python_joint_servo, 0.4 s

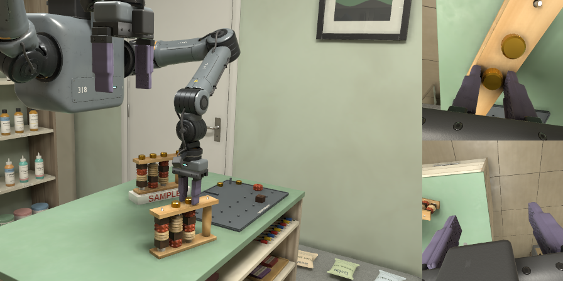R joints -30 146 26 79 -82 48 111, 511 -428 515, 0 0 -100, 0 -100 0, 94. L joints 102 8 -125 108 -55 2 -90, 390 36 149, 0 0 -100, -99 11 0, 33. Torso joints 662. Base. Camera 926 -977 563, -41 89 -20, 90 43 4
right.servo_j([-0.530, 2.546, 0.460, 1.373, -1.429, 0.843, 1.931])
right.gripper.move(0.094)
left.servo_j([1.781, 0.147, -2.183, 1.878, -0.958, 0.038, -1.579])
left.gripper.move(0.033)
torso.move(0.662)
base.move(0.000, 0.000, 0.000)

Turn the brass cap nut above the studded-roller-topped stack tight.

right.servo_j([-0.531, 2.545, 0.460, 1.374, -1.429, 0.842, 1.932])
left.servo_j([1.690, 0.205, -2.072, 1.863, -1.079, -0.017, -0.800])
